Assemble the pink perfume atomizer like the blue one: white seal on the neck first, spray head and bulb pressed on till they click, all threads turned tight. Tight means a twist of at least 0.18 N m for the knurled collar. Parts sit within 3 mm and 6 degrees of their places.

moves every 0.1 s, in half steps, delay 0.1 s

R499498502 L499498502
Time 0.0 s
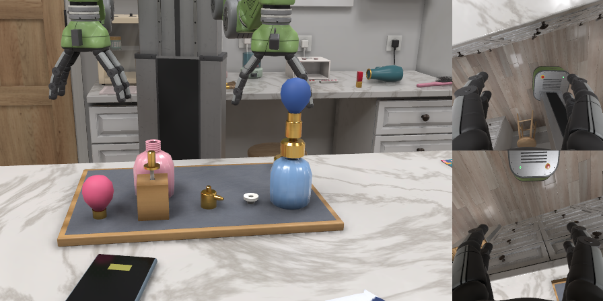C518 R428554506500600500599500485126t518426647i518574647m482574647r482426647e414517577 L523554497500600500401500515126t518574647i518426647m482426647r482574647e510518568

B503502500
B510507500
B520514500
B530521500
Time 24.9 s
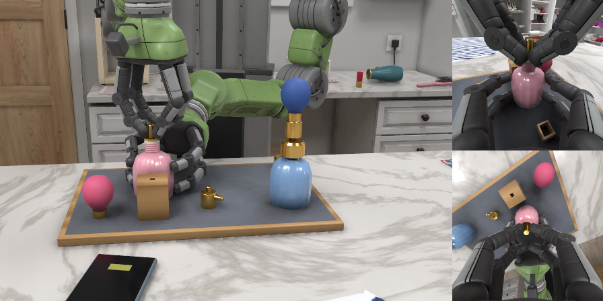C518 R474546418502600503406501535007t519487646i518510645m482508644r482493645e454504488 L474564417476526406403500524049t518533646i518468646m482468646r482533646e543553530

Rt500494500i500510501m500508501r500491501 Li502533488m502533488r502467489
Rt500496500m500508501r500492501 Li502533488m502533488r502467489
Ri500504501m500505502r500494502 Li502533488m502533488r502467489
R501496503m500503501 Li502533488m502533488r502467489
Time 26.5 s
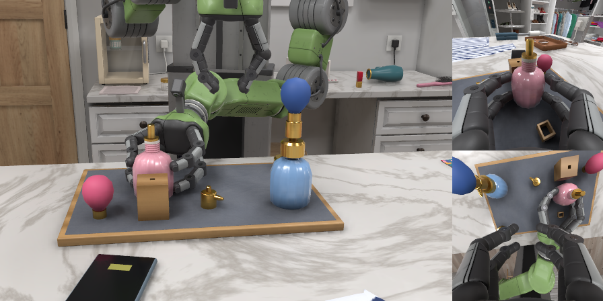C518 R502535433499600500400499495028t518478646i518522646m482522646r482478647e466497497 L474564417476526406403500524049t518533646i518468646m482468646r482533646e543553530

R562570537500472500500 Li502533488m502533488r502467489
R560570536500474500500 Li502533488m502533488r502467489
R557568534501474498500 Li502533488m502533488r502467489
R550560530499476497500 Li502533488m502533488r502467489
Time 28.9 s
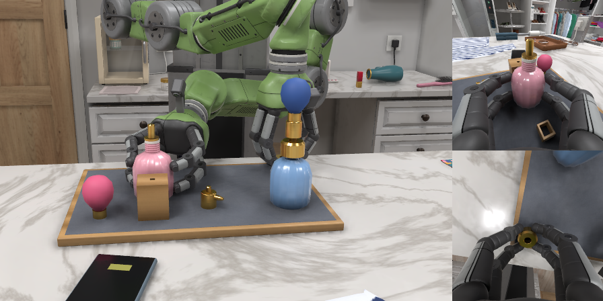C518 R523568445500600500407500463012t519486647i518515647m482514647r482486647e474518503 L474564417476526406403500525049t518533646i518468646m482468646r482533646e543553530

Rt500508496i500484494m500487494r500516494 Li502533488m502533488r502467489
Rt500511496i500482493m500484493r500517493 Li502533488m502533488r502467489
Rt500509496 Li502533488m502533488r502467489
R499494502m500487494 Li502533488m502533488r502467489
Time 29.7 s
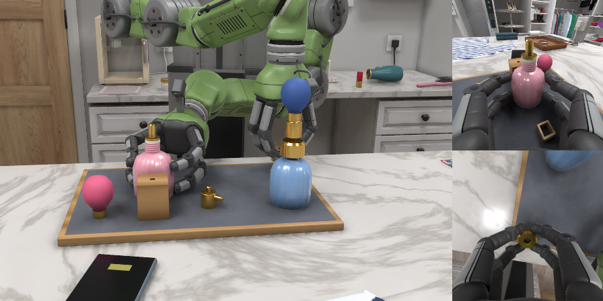C518 R521563444500600500407500463006t519489645i518511646m482511645r482489646e473516502 L474564417476526406403500525049t518533646i518468646m482468646r482533646e543553530

R439426465499504502500 Li502533488m502533488r502467489
R434424462499504502500 Lt500478494i502533488m502533488r502467489
R431422462500504500500 Li502534488m502533488r502467489
R428428460500504500500 Li502533488m502533488r502467489
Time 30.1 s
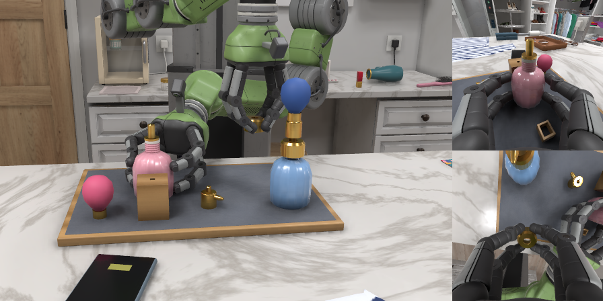C518 R508548436500600500406500466006t519489645i518511646m482511645r482489646e469507499 L474564417476526406403500525049t519533646i518468646m482468646r482533646e543553530

R423440457500506500500 Li502533488m502533488r502467489
R416458452 Li502533488m502533488r502467489
R411478449501504503500 Li502533488m502533488r502467489
R410494448499506502500 Li502533488m502533488r502467489
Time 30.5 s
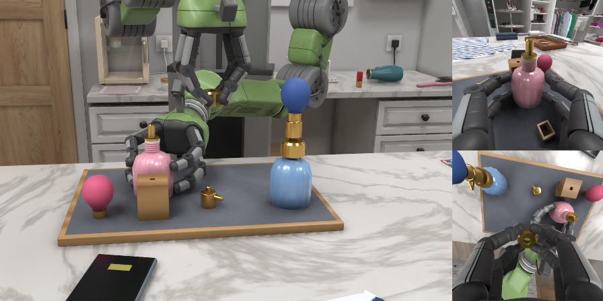C518 R491537426501600500405501469006t519489645i518511646m482511645r482489646e462497494 L474564417476526406403500525049t519533646i518468646m482468646r482533646e543553530

R413506450499506502500 Li502533488m502533488r502467489
R428512460499504502500 Li502533488m502533488r502467489
R455516477 Li502533488m502533488r502467489
R478514490 Li502533488m502533488r502467489
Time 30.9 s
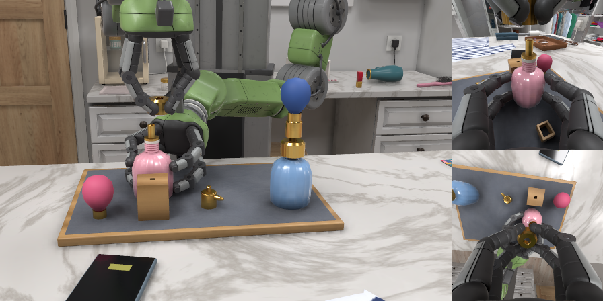C518 R474538416500600500404500473006t519489645i518511646m482511645r482489646e456496488 L474564417476526406403500525049t519533646i518468646m482468646r482533646e543553530

R494506498 L501500503i502534488m502533488r502467489
Li502533488m502533488r502467489
Li502533488m502533488r502467489
Li502533488m502533488r502467489
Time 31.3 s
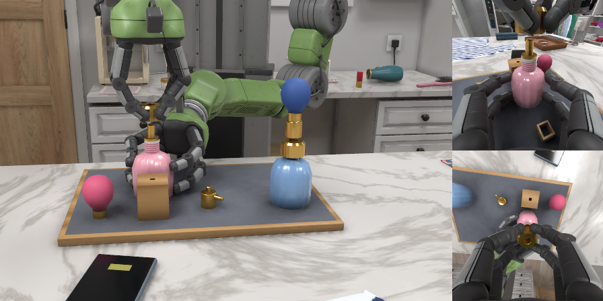C518 R473540415500600500404500473006t519489645i518511646m482511645r482489646e455497487 L474564417476525406403500525049t519533646i518468646m482468646r482533646e543553530

R499504502 Li502533488m502533488r502467489
R501512503 Li502533488m502533488r502467489
R501520503 Li502534488m502533488r502467489
R501526503 Li502534488m502533488r502467489
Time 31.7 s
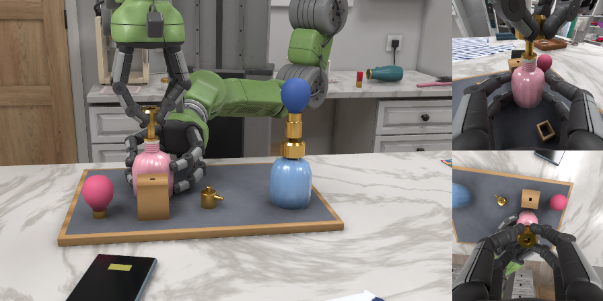C518 R473542415499600500404499472006t519489645i518511646m482511645r482489646e455498487 L474564417476526406403500525049t519533646i518468646m482468646r482533646e543553530

R498530503 Li502533488m502533488r502467489
R499528502 Li502533488m502533488r502467489
R499522502499502497500 Li502533488m502533488r502467489
R501518503 Li502534488m502533488r502467489
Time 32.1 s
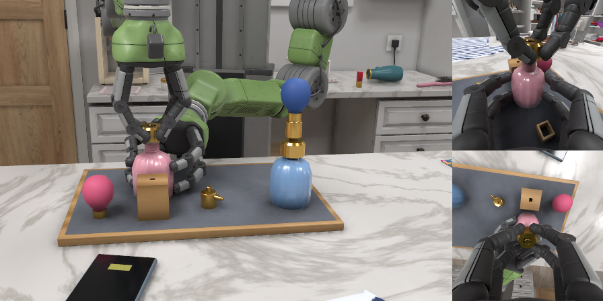C518 R473548415500600500404500473006t519489645i518511646m482511645r482489646e455502488 L474564417476526406403500525049t519533646i518468646m482468646r482533646e543553530

R501512503500500500500 Li502534488m502533488r502467489
Li502534488m502533488r502467489
Li502534488m502533488r502467489
Li502534488m502533488r502467489
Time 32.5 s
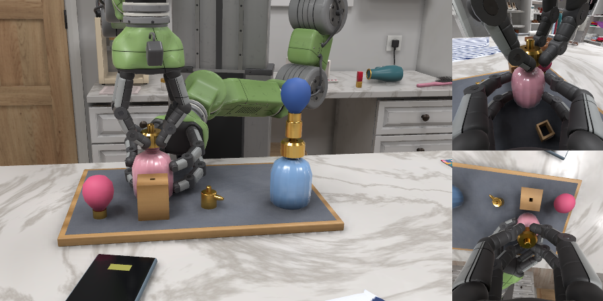C518 R473549415500600500404500473006t519489645i518511646m482511645r482489646e454504488 L474564417476525406403500524049t519533646i518468646m482468646r482533646e543553530

Li502534488m502533488r502467489
R499504502500520500500 Li502534488m502533488r502467489
R501504503500560500500 Li502534488m502533488r502467489
R501504503500592500500 Li502534488m502533488r502467489
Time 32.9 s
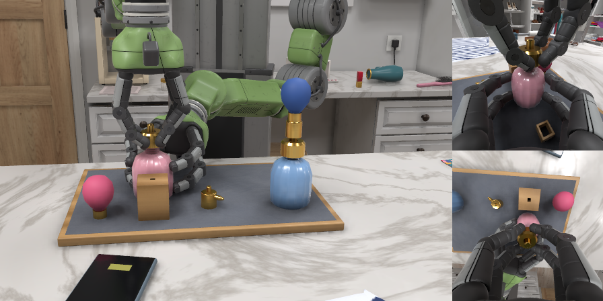C518 R473549415500600500401500484006t519489645i518511646m482511645r482489646e454504488 L474564417476525406403500525049t519533646i518468646m482468646r482533646e543553530

R501504503500604500500 Li502534488m502533488r502467489
R501504503501606498500 Li502534488m502533488r502467489
R502504501501606498500 Li502534488m502533488r502467489
R500504500500606500500e502508494 Li502534488m502533488r502467489
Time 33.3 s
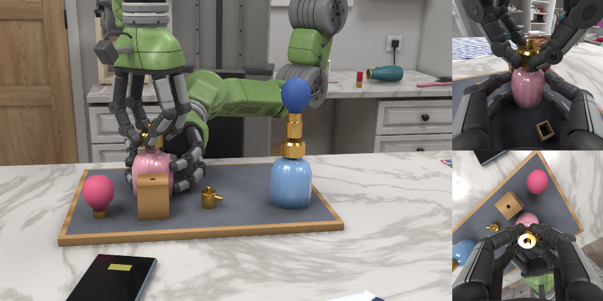C518 R473550415501600499417501556006t519489645i518511646m482511645r482489646e454509487 L474564417476525406403500525049t519533646i518468646m482468646r482533646e543553530

R499504502502606501500e501500498 Li502534488m502533488r502467489
R499504502500606500500e501502498 Li502534488m502533488r502467489
R499504502500606500500e501506498 Li502534488m502533488r502467489
R499504502500606500500e502502497 Li502534488m502533488r502467489
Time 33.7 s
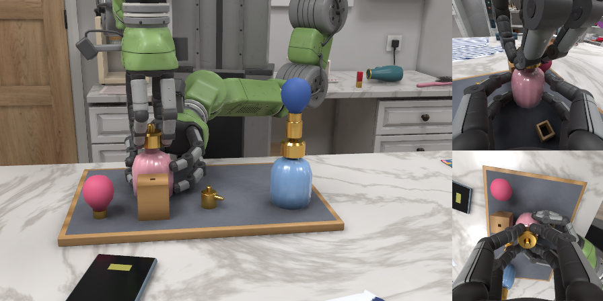C518 R473550415500600499480501598005t519489645i518511645m482511645r482489646e455510487 L474564417476525406403500525049t519533646i518468646m482468646r482533646e543553530

R499504502501606498500e502500497 Li502534488m502533488r502467489
R499504502501606498500e501502498 Li502534488m502533488r502467489
R499504502500606500500e501502498 Li502534488m502533488r502467489
R499504502502608501500e501500498 Li502534488m502533488r502467489
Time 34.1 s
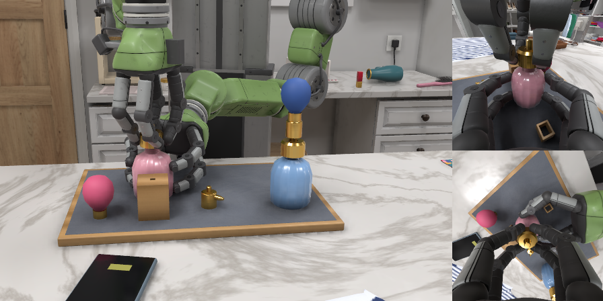C518 R473550415501600499555500584005t519489645i518511645m482511645r482489646e455510487 L474564417476525406403500525049t519533646i518468646m482468646r482533646e543553530

R499504502501606498500 Li502534488m502533488r502467489
R499504502501606498500e499504497 Li502534488m502533488r502467489e500502500
R499504502500606500500e500500500 Li502534488m502533488r502467489
R499504502500606500500e501500498 Li502534488m502533488r502467489
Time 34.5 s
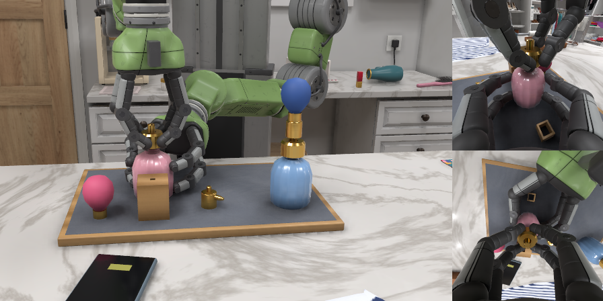C518 R473550415501600499598500521005t519489645i518511645m482511645r482489646e455510487 L474564417476525406403500525049t519533646i518468646m482468646r482533646e543553530

R499504502501606498500e499502497 Li502534488m502533488r502467489
R499504502501606498500e499500497 Li502534488m502533488r502467489
R499504502500608500500e501502498 Li502534488m502533488r502467489
R498504503500606500500e501502498 Li502534488m502533488r502467489
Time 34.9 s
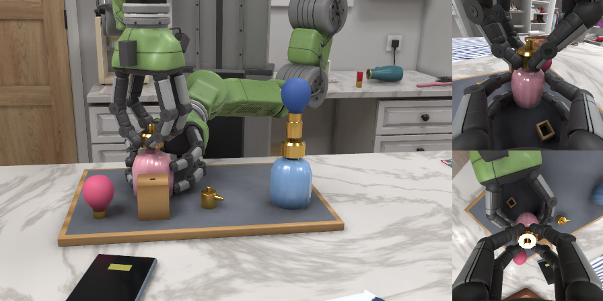C518 R473550415500600499584499446005t519489645i518511645m482511645r482489646e455510487 L474564417476526406403500525049t519533646i518468646m482468646r482533646e543553530

R498504503501606498500e499502497 Li502534488m502533488r502467489
R499504502501606498500e499502497 Li502534488m502533488r502467489
R499504502500606500500e502502497 Li502534488m502533488r502467489
R498504503500598500500t499504498i500492497m500493497r500509497 Li502534488m502533488r502467490
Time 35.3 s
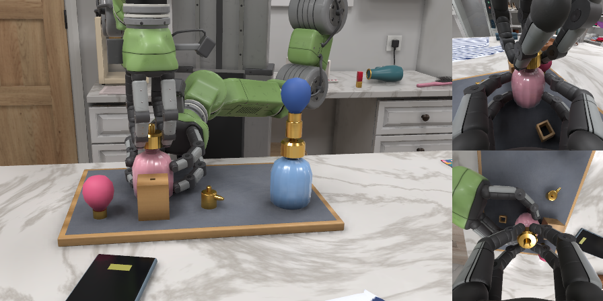C518 R473550415500600499522499402005t519489645i518511645m482511645r482489646e455510487 L474564417476525406403500525049t519533646i518468646m482468646r482533646e543553530

R498504503501578498500t500501500i500499500m500499500r500501500 Lt499478494i502534488m502533488r502467490
R499504502501552498500t500499500i500501500m500501500r500499500 Li502534488m502533488r503467489
Rt500498500i500501500m500501500r500498500 Li502534488m502533488r503467489
R499504502500492500500t500498500i500502500m500502500r500498500 Li502534488m502533488r503467489
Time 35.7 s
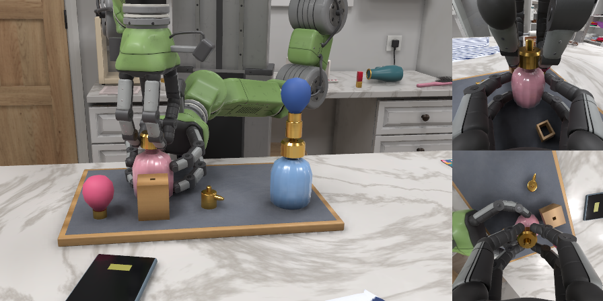C518 R473550415500600499473500404008t520488645i518512646m482512645r482488646e455512486 L474564417476526406403500525049t518533646i518468646m482468646r482533646e543553530

R499504502500466500500t500497500i500503500m500503500r500498500 Li502534488m502533488r503467489
R499502504500440500500t500496500i500504500m500505500r500497500e499484504 Li502534488m502533488r503467489e500502500
R501500503499416502500r500497500 Li502534488m502533488r502467489
R501498503499402502500r500498500 Li502534488m502533488r502467489
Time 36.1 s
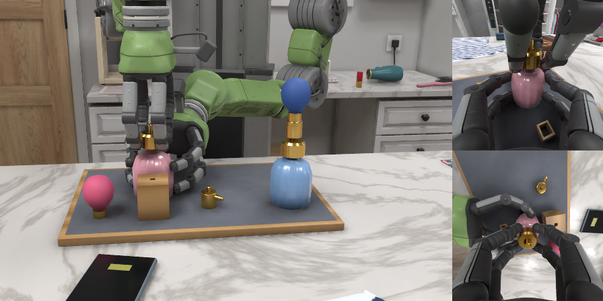C518 R473550415500600500505500400016t520484645i518516646m482515645r482484646e455511487 L474564417476526406403500524049t518533646i518468646m482468646r482533646e543553530

R501496503500396500500t499500500i500501500m500501500r500498500 Li502534488m502533488r502467489
R499496502500396500500t499499501i500502500m500501501r500498500 Li502534488m502533488r502467489
R499498502500396500500t499498501m500502501e498474503 Li502534488m502533488r502467489e498502499
R499498502500396500500m500502501 Li502534488m502533488r502467489
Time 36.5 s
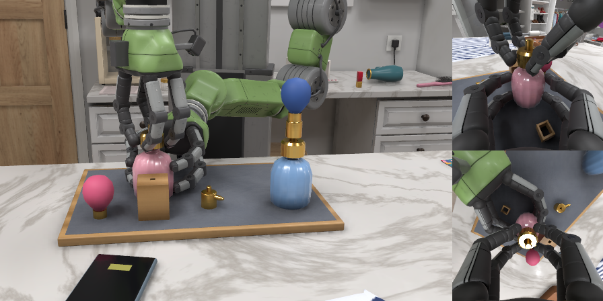C518 R473550415500600499573499432019t519483646i518518646m482517646r482482646e454507488 L474564417476526406403500524049t518533646i518468646m482468646r482533646e543553530

R501498503500396500500i500501501 Li502534488m502533488r502467489
R501498503499396502500 Li502534487m502533488r502467489
R501498503499396502500r500499500e499498502 Li502534487m502533488r502467489
R499498502500396500500t500499501e501506498 Li502534488m502533488r502467489e500494500
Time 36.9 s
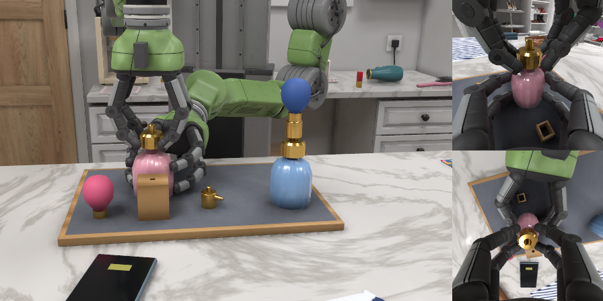C518 R473550415500600499600500503022t518481646i518519647m482519646r482481646e454502489 L474564417476526406403500524049t518533646i518468646m482468646r482533646e543554530

R499498502500396500500 Li502533488m502533488r502467489
R499498502500394500500e498500499 Li502533488m502533488r502467489
R499500504500396500500 Li502534488m502533488r502467489
R499498502500396500500e500500500 Li502534488m502533488r502467489
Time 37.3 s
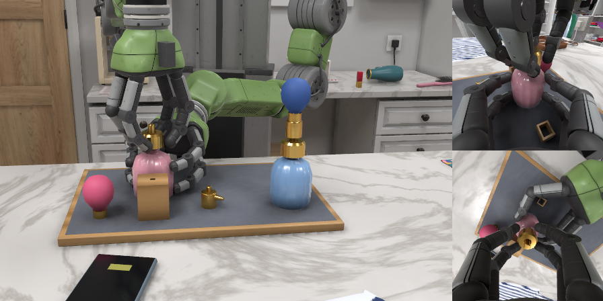C518 R473550415500600500569500572023t518480647i518519647m482519646r482480646e454502489 L474564417476525406403500524049t518533646i518468646m482468646r482533646e543553530

R499496502500396500500e501502498 Li502534488m502533488r502467489e500496500
R499498502500394500500 Li502534488m502533488r502467489
R499498502498394499500e499500502 Li502534488m502533488r502467489
R501500503498396499500e500506500 Li502534488m502533488r502467489e500500500
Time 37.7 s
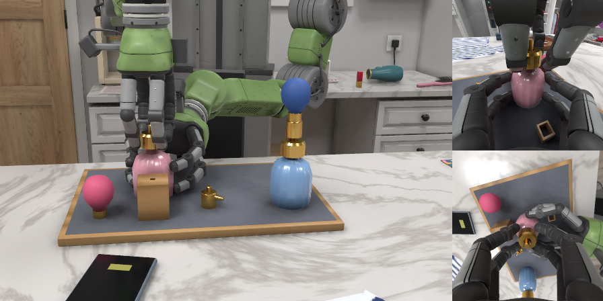C518 R473550415501600500498500600023t518480647i518519647m482519646r482480646e454502488 L474564417476526406403500524049t518533646i518468646m482468646r482533646e543553530

R499498502499396502500e501504498 Li502534488m502533488r502467489
R499496502499396502500e501500498 Li502534488m502533488r502467489
R499500502500396500500e502502497 Li502534488m502533488r502467489
R499498502500396500500 Li502534488m502533488r502467489
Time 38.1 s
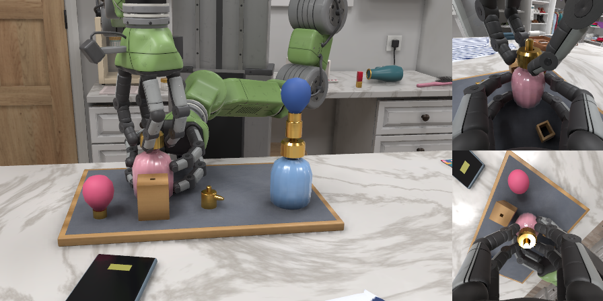C518 R473550415500600500429500570023t518480647i518519647m482519646r482480646e454502488 L474564417476525406403500524049t518533646i518468646m482468646r482533646e543553530

R499498502500396500500e499498502 Li502534488m502533488r502467489
R501498503498394499500t500506500i500494500m500496501r500504501e501504498 Li502534488m502533488r502467489e500498500
R499498502500394500500e501504498 Li502534488m502533488r502467489
R499498502500416500500t500506500i500494500m500495500r500505500 Li502534488m502533488r502467489
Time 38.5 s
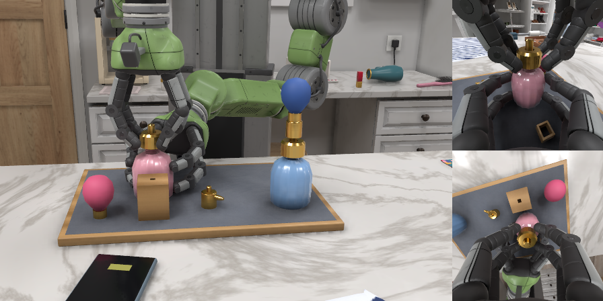C518 R473550415500600500400500499017t518483647i518517647m482518647r482482647e454502488 L474564417476526406403500524049t518533646i518468646m482468646r482533646e543553530

R499500502500458500500t500501500i500494500m500494500r500506500 Li502534488m502533488r502467489
Rm500494500r500506500 Li502533488m502533488r502467489
R499498504500498500500t500504498i500496498m500496498r500505498 Li502533488m502533488r502467489
Rt500509496i500491495m500491495r500511495 Li502534488m502533488r502467489
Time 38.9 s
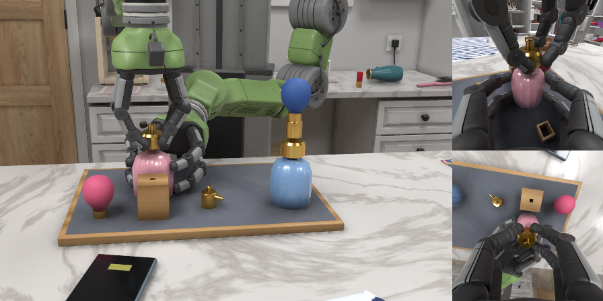C518 R473549415500600500404500471011t519486647i518512648m482513648r482485648e454501488 L474564417476525406403500524049t518533646i518468646m482468646r482533646e543553530

R501500503t500510496i500489494m500490495r500513494 Li502534488m502533488r502467489
R499498502500520500500t499510496i500487494m500487494r500513494 Li502533488m502533488r502467489
R499498502500560500500t499507498i500489496m500490496r500511496 Li502533488m502533488r502467489
R498498503500592500500 Li502533488m502533488r502467489
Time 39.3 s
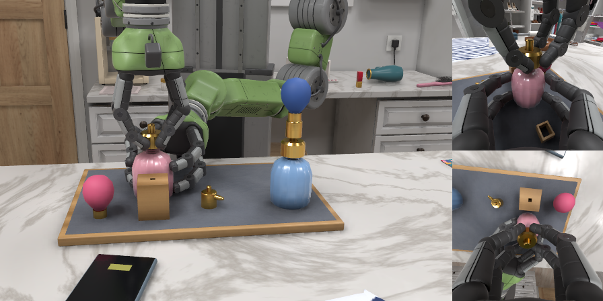C518 R473550415500600500402500481005t519489646i518511646m482512646r482487646e454502488 L474564417476525406403500525049t518533646i518468646m482468646r482533646e543553530

R499498504499604502500t499507497i500489495m500489495r500512495 Li502534488m502533488r502467489
R499498504499604502500t499508496i500487494m500487494r500513494 Li502533488m502533488r502467489
R501498503500604500500t499510496i500486494m500486494r500515494 Li502533488m502533488r502467489
R501498503500606500500i500485493m500485493r500516493 Li502533488m502533488r502467489
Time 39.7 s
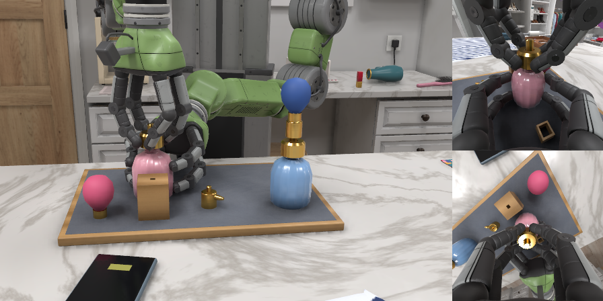C518 R473550415500600500416500554005t519489646i518510646m482512646r482487646e455506488 L474564417476525406403500525049t518533646i518468646m482468646r482533646e543553530

R501498503500606500500e501510496 Li502534488m502533488r502467489
R501498503500604500500e501500498 Li502534488m502533488r502467489
R501496503500604500500 Li502534488m502533488r502467489
R501496503500604500500e501500498 Li502534487m502533488r502467489
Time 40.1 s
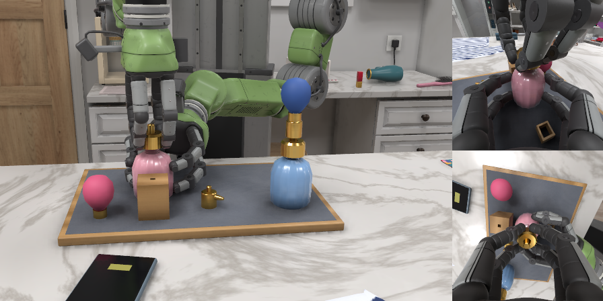C518 R473550415500600500479500598004t519490646i518510646m482512646r482487646e455509487 L474564417476525406403500525049t518533646i518468646m482468646r482533646e543553530

R501498503500604500500e501494498 Li502534487m502533488r502467489e498498499
R501498503500604500500e502494497 Li502534488m502533488r502467489
R501496503502606501500e502498494 Li502533488m502533488r502467489
R501496503502604501500e502500494 Li502534488m502533488r502467489
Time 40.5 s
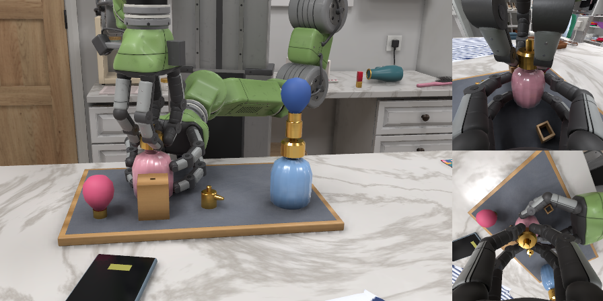C518 R473550415500600500554500584004t519490646i518510646m482512646r482487646e455509487 L474564417476525406403500525049t518533646i518468646m482468646r482533646e543553530

R499498502500604500500e502498497 Li502534488m502533488r502467489
R501498503500606500500e501496498 Li502534488m502533488r502467489
R501496503500606500500e499498497 Li502534487m502533488r502467489
R499498502500604500500e501500496 Li502534487m502533488r502467489
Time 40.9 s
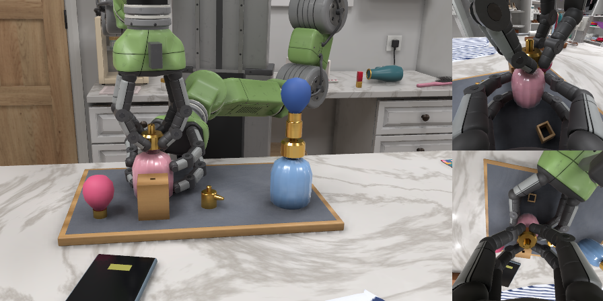C518 R473550415500600501597500522004t519490646i518510646m482512646r482487646e455509487 L474564417476525406403500525049t518533646i518468646m482468646r482533646e543553530

R499498502500604500500e499498497 Li502534488m502533488r502467489
R499496502500604500500e501498498 Li502534488m502533488r502467489
R499498502500604500500e499500497 Li502533488m502533488r502467489
R499498502500606500500e499500497 Li502534487m502533488r502467489
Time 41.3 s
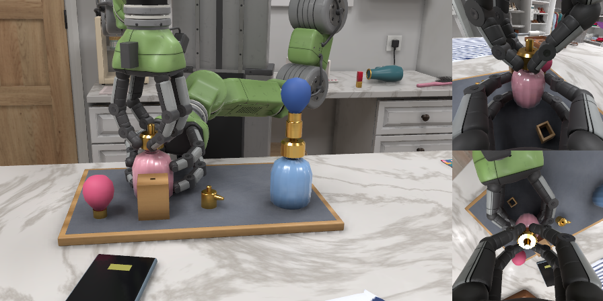C518 R473550415500600501585500448004t519490646i518510646m482512646r482487646e455509486 L474564417476525406403500525049t518533646i518468646m482468646r482533646e543553530

R499496502500606500500e498500499 Li502534487m502533488r502467489
R499496502500606500500e498500499 Li502534488m502533488r502467489
R499498502500606500500e498502499 Li502533488m502533488r502467489
R499498502500596500500t499508496i500487494m500487494r500514494 Li502533488m502533488r502467489
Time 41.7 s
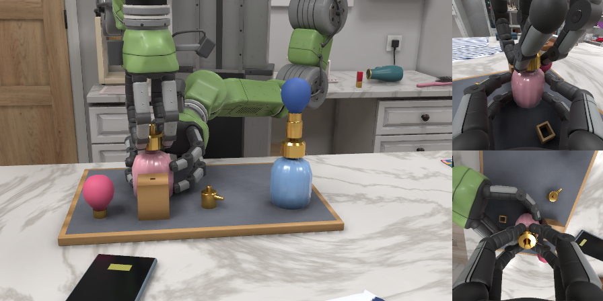C518 R473550415500600501523501403004t519490646i518510646m482512646r482487646e455509486 L474564417476525406403500525049t518533646i518468646m482468646r482533646e543553530

R498496503500576500500t499502498i500495497m500494497r500507497 Li502534488m502533488r502467489
R498496503500550500500t499494500i500505500m500504500r500498500 Li502534488m502533488r502467489
Rt499491501i500509501m500507501r500494501 Li502533488m502533488r502467489
R501498503500492500500t500491501i500510501m500507501r500493500 Li502533488m502533488r502467489
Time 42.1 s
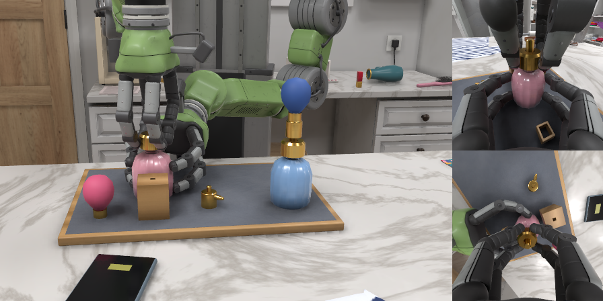C518 R473550415501600501475501403010t519487646i518513646m482514646r482486646e455511486 L474564417476525406403500525049t518533646i518468646m482468646r482533646e543553530

R501498503500464500500t500493501i500508501m500506501r500494500 Li502534488m502533488r502467489
R501500503500440500500t500498500i500503500m500502500r500498500 Li502534488m502533488r502467489
R499500502500416500500t500501500i500499500 Li502534488m502533488r502467489
R499500502498402499500e498478506 Li502534488m502533488r502467489e498502499
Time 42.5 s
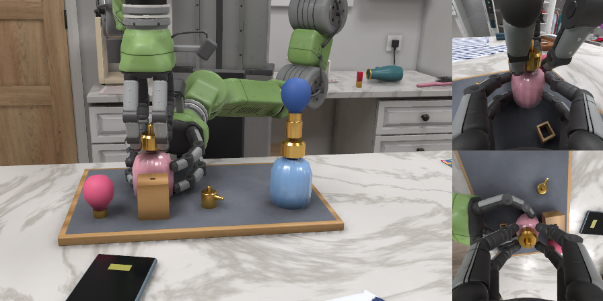C518 R473550415500600501507501400026t518479647i518521647m482520647r482480646e455510486 L474564417476525406403500524049t518533646i518468646m482468646r482533646e543553530

R499500504498396499500i500499500 Li502534488m502533488r502467489
R499498504500396500500 Li502534487m502533488r502467489
R501498503500396500500 Li502534487m502533488r502467489
R500498500500396500500 Li502534488m502533488r502467489
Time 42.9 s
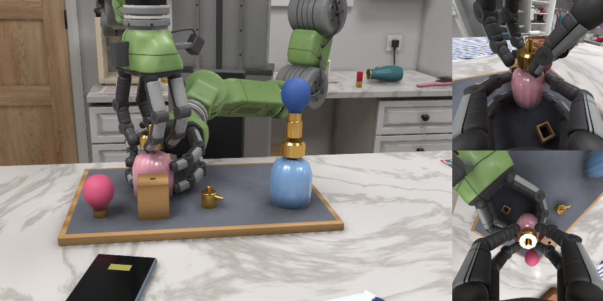C518 R473550415500600501575500433023t518481647i518519647m482520646r482480647e454506487 L474564417476525406403500524049t518533646i518468646m482468646r482533646e543553530

R499500502500398500500 Li502533488m502533488r502467489
R499498502500396500500 Li502534488m502533488r502467489
R501498503500396500500e499496502 Li502534488m502533488r502467489
R501498503500398500500 Li502534488m502533488r502467489e500496500
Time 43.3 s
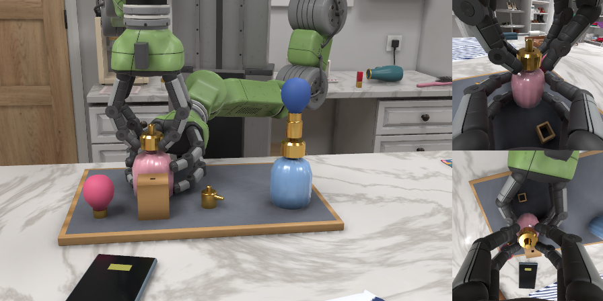C518 R473550415500600501600500505023t518481647i518519647m482520646r482480647e454502488 L474564417476526406403500524049t518533646i518468646m482468646r482533646e543553530

R499500504500398500500e499502502 Li502534487m502533488r502467489
R499498502498396499500e501512498 Li502534488m502533488r502467489e500496500
R498502503500396500500 Li502534488m502533488r502467489
R499496502500396500500e499496502 Li502533488m502533488r502467489
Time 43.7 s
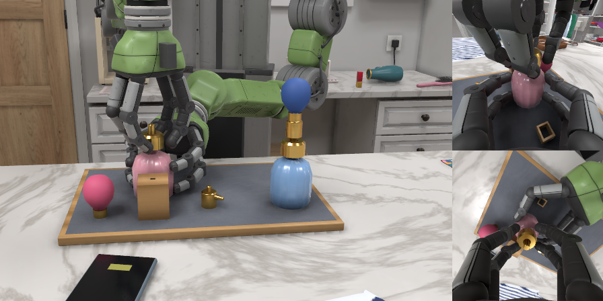C518 R473550415500600500568500573023t518481647i518519647m482520646r482480647e454503488 L474564417476526406403500524049t518533646i518468646m482468646r482533646e543554530

R501500503500396500500e500502500 Li502534487m502533488r502467489
R499498502500396500500e500502500 Li502534487m502533488r502467489
R499498502500394500500e499500502 Li502534488m502533488r502467489
R499500502500396500500e499502502 Li502533488m502533488r502467489
